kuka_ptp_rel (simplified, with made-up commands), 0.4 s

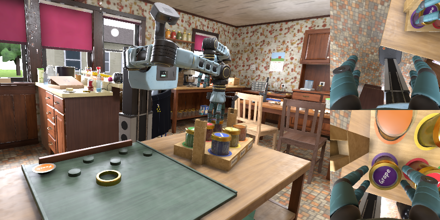R joints 96 27 -104 97 -86 79 -30, 459 -65 113, 0 0 -100, 16 -99 0, 70, tips 19 -42 131, 19 44 131, -19 44 131, -19 -43 131. L joints 104 43 -81 129 -70 98 -2, 320 103 258, 0 0 -100, 0 -100 0, 112, tips 19 66 131, 19 -66 131, -19 -66 131, -19 66 131. Torso joints 743. Base. Camera 835 -1031 340, -56 81 -19, 81 58 5

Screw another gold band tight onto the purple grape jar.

R: PTP_REL {A1 -0.15, A2 0.01, A3 -0.11, A4 -0.07, A5 -0.16, A6 -0.21, A7 1.94}
R: GRIP(43.3)
R: SET_thumb({thumb_x 0.0, thumb_y 11.7, thumb_z -2.2})
R: SET_index({index_x 0.0, index_y -18.3, index_z -3.8})
R: SET_middle({middle_x 0.0, middle_y -18.2, middle_z -3.8})
R: SET_ring({ring_x 0.0, ring_y 17.8, ring_z -3.8})
